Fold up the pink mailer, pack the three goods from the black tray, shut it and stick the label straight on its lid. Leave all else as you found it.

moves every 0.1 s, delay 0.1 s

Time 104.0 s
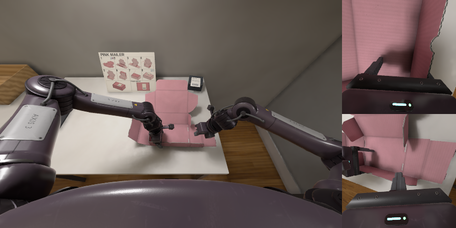C554 R534645320462592513592535521000e619576267 L484671326515599502497503400089e416557310 E500554

R514521468497495501500
R507530482498497501500
R503535495e498506499
R500532505
R499525514499500500500
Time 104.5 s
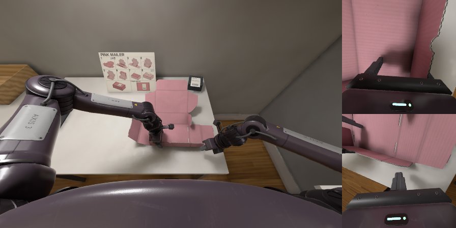C554 R541657305459591506589538526000e624572257 L484671326515599502497503400089e416557310 E500554

R498515521498501499500
R497506525498502498500
R494500527497504497500
R489499526496506497500
R483498525495507496500
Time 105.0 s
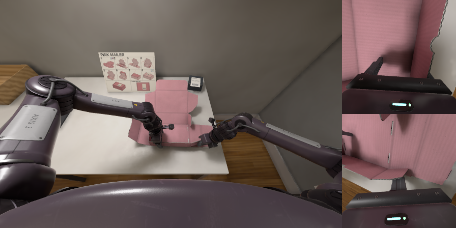C554 R539664318462592504591537520000e616581268 L484671326515599502497503400089e416557310 E500554

R479499520493508496500
R475499514493508496500
R473500507493508495500
R472500499493507495500e475506525
R473500493494506496500e480499523
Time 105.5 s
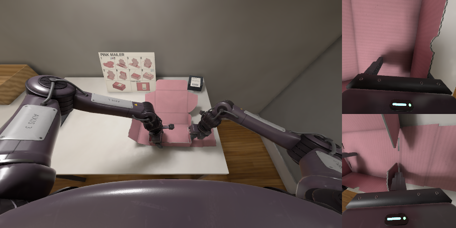C554 R528664325469595497595531504000e605587280 L484671325515599502497503400090e416557310 E500554

R474500487495504497500e483497519
R477501483496502498500e486496516
R486501488497501499500e492497509
R496497497e498497504
R504481506502499499500e504486506
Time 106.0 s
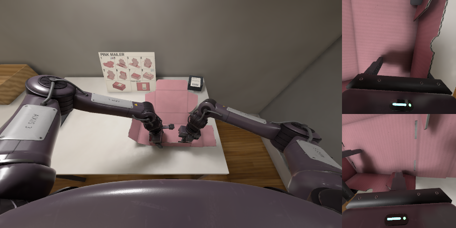C554 R516664319474596491596526494000e597586290 L484671325515599502497503400090e417557310 E500554

R510464513504496498500e509469512
R513461517506488497500e507460516
R514467519507480496540e503459516
R515475521508470496540e498455517
R516481523509462495540e494449517
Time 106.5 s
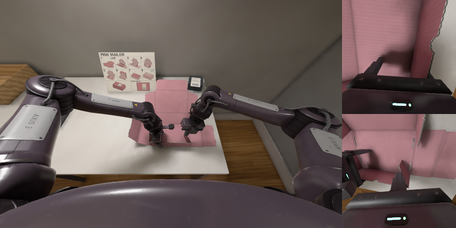C554 R522647327480598496596521520000e600565298 L484671325515599502497503400090e416557310 E500554

R516487527509458494540e486458517
R513492530508455493540e481465516
R510498532506454494540e476474515
R507502534504454494540e473484515
R504505536503454494529e467487516
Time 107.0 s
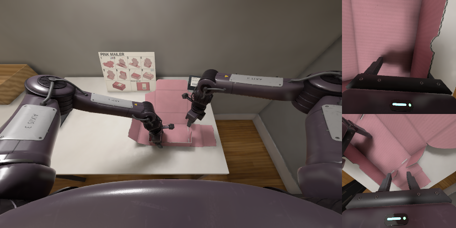C554 R529642342493600498551505586056e589547306 L484670325515599502497503400090e416557310 E500554

R502507534503457495500
R501504522502473497500
R501502507501490498500
hold
hold
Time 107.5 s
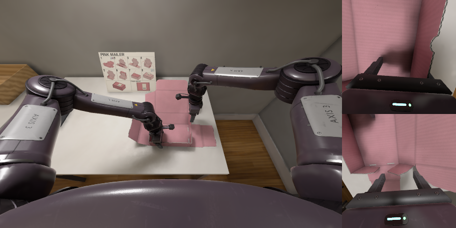C554 R530644354500600500503500600078e581545310 L485671325515599502497503400090e417557310 E500554

hold
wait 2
R500501501
hold
R501501500
hold
